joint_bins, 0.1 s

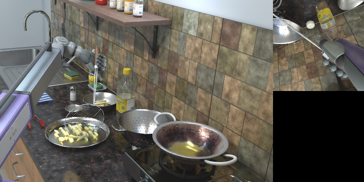R joints -98 101 324 -66 -84 -56, 149 825 332, 99 -12 8, 14 68 -72, 0, tips 64 96 79, 21 35 70, 5 30 65, -11 28 62, -27 33 63. Torso joints 663. Camera 612 -576 799, -21 91 -37, 97 25 6

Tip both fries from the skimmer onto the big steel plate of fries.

128 128 128 128 128 128 0 128 128 128 128 128 128 128 128 128 128 128 128 128 128 128 128
